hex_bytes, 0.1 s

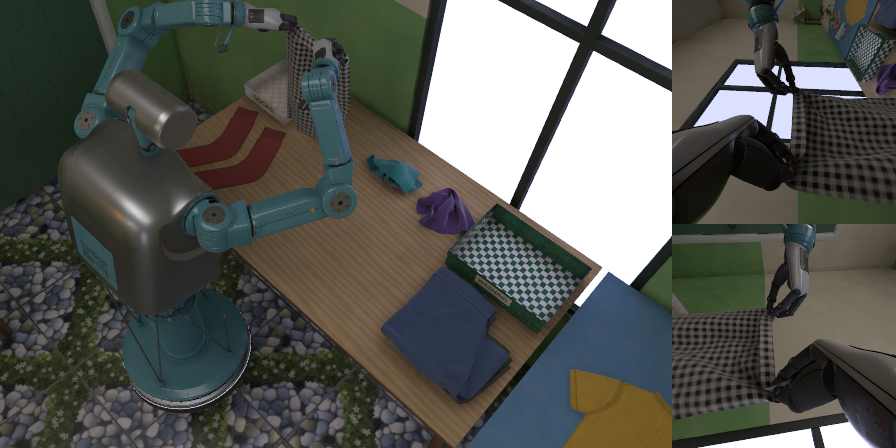R 40 1021 1243, 53 62 58, -38 -44 81, 0, tips 15 44 122, 22 55 125, 4 53 124. L -100 1022 1371, 53 61 58, -85 40 36, 0, tips 16 -42 123, 22 -56 125, 4 -56 125. Base. Camera 1538, 2 82 58, 100 -3 0

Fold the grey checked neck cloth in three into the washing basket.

800800800800800800FFF800800800800800800800800800800800800800800800FFF8008008008008008008008008008007867FF
